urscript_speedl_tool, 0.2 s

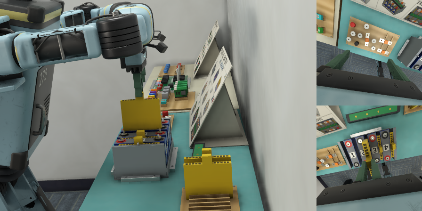R -87 345 1454, 0 100 0, -9 0 -100, 13. L -91 367 1806, 0 100 1, 1 1 -100, 110. Base. Camera 572, -2 26 97, 100 9 0

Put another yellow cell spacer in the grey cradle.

speedl(in_tool([0.004, -0.004, 0.064, 0.00, 0.00, 0.00]), a=5) # right
rq_move(234) # right
speedl(in_tool([0.000, 0.000, 0.000, 0.00, 0.00, 0.00]), a=5) # left
rq_move(0) # left
set_base([0.000, 0.000, 0.00])
